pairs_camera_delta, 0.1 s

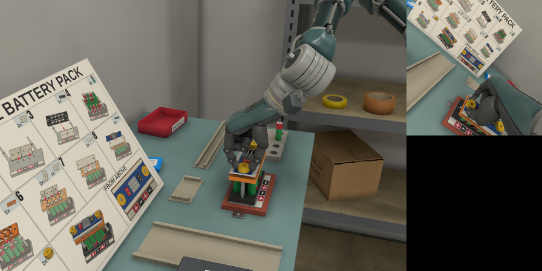R 81 55 828, 1 90 45, -97 -11 23, 8, tips 16 30 124, 16 62 125, 6 44 72, -10 41 63, -21 39 57. Base. Camera 517, 0 -90 -44

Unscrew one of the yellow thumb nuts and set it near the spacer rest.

position x=+0 y=+0 z=+0 rotation rx=+0.0 ry=-22.5 rz=-11.0 grip=-8 thumb thumb_x=+0 thumb_y=+12 thumb_z=-4 index index_x=+2 index_y=-14 index_z=-4 middle middle_x=+0 middle_y=+0 middle_z=-3 ring ring_x=+0 ring_y=+0 ring_z=-2 little little_x=+1 little_y=+0 little_z=-2 | base forward=+0 left=+0 turn_left=+0.0
